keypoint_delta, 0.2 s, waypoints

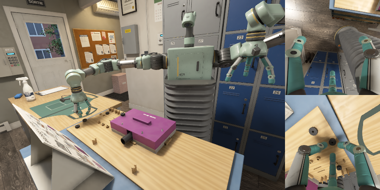R -415 373 763, 1 100 0, 18 0 98, 32, tips 0 -24 147, 21 12 146, -20 12 147. L 449 158 570, 0 100 0, -100 0 4, 142, tips 0 82 147, 71 -41 147, -71 -41 147. Base. Camera 445, -2 34 94, 100 7 0

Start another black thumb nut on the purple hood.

R500514500500499505497500496t500501500i500500500m500501500 L500500500 B500500500
